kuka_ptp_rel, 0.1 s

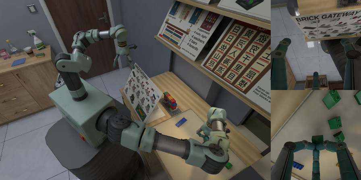R joints 72 70 -88 87 -121 89 -3, 454 -501 55, 1 0 -100, -99 10 -1, 4, tips 0 -10 132, 8 4 132, -9 6 133. L joints 112 37 -93 99 -112 120 -68, 482 180 337, 0 0 -100, 0 -100 0, 142, tips 0 82 147, 71 -41 147, -71 -41 147. Torso joints 368. Base. Camera -127 -508 944, 51 51 -70, 65 -76 -8

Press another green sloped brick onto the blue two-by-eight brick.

R: PTP_REL {A1 1.11, A2 -2.46, A3 -0.43, A4 1.82, A5 -1.65, A6 1.63, A7 0.43}
R: GRIP(0.0)
